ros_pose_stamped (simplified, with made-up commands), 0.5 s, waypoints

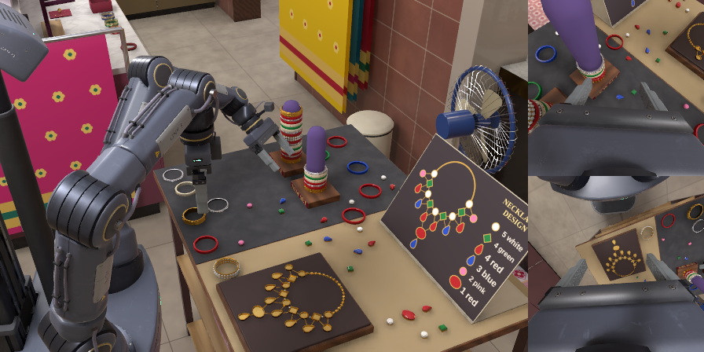R 308 10 402, 0 0 -100, 0 100 0, 110. L 539 482 147, 59 -41 -69, -58 -82 -1, 87. Base. Camera 340 -945 1093, 8 82 -57, 99 -12 -2
right_pose: {position: {x: 0.3083, y: 0.0104, z: 0.4023}, orientation: {x: 0.000, y: -1.000, z: 0.001, w: 0.002}}
right_gripper: {position: 0.1100}
left_pose: {position: {x: 0.5386, y: 0.4818, z: 0.1467}, orientation: {x: 0.877, y: -0.280, z: 0.374, w: 0.115}}
left_gripper: {position: 0.0867}
base: {forward: 0.0000, left: 0.0000, turn_left: 0.000}

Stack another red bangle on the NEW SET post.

right_pose: {position: {x: 0.3085, y: 0.0105, z: 0.4023}, orientation: {x: 0.000, y: -1.000, z: 0.001, w: 0.001}}
left_pose: {position: {x: 0.3757, y: 0.3785, z: 0.1134}, orientation: {x: 0.821, y: -0.417, z: 0.349, w: 0.174}}
base: {forward: 0.0000, left: -0.0001, turn_left: 0.000}
